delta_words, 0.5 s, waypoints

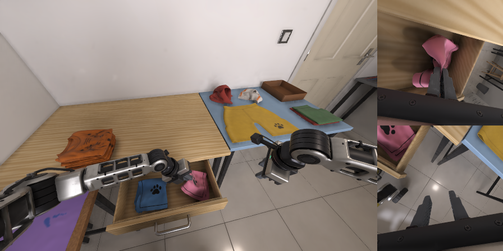R 258 416 227, 0 96 26, 51 -22 83, 36. L 1 552 261, 52 85 11, 83 -53 17, 4. Base. Head 0 42. Camera 1329, 0 67 74, 100 0 0

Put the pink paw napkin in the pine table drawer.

R right 0 L left 31 down 35 near 6 tipaway 1 tipright 4 close 4 B500500500 E500500
